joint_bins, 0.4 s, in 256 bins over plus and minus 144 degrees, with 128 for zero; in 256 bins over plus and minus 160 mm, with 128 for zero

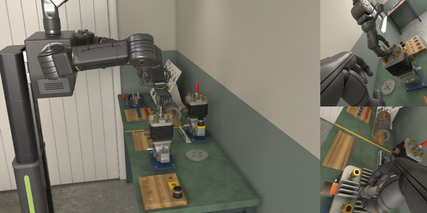R joints 102 20 -123 99 93 -35 12, 481 3 247, -9 -18 -98, 41 89 -20, 30, tips 13 18 104, 20 60 105, 5 60 105, -8 34 54, -18 33 48. L joints 79 80 -94 114 129 -37 -61, 447 228 314, 12 -29 -95, -35 88 -31, 18, tips 14 -18 90, 14 -60 91, 5 -36 62, -8 -34 55, -18 -32 50. Torso joints 856. Base. Camera 230 -1392 776, 17 93 -34, 98 -18 -2

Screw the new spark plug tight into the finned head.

117 126 141 115 144 107 73 94 128 128 128 128 128 128 128 128 128 128 128 129 129 128 130 128 128 128 128 128 128 128 58 128 128 128 128 128 128 128 128 128 128 128 128 128 128 128 129 128 128 128
